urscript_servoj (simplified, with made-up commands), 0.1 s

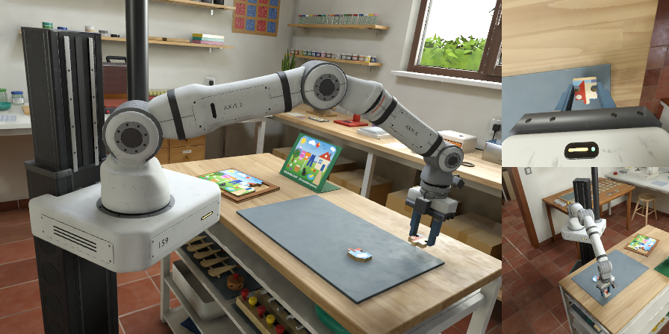R joints -37 67 52 0 60 -22, 635 440 59, 0 0 -100, 86 -51 -1, 43. Torso joints 525. Base. Camera 617 -569 507, -42 85 -31, 88 47 8
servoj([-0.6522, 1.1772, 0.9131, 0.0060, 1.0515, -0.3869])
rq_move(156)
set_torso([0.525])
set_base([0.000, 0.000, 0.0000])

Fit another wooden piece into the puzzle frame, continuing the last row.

servoj([-0.7234, 1.0480, 1.1687, 0.0077, 0.9251, -0.1380])
rq_move(178)
set_base([0.000, 0.000, 0.0001])
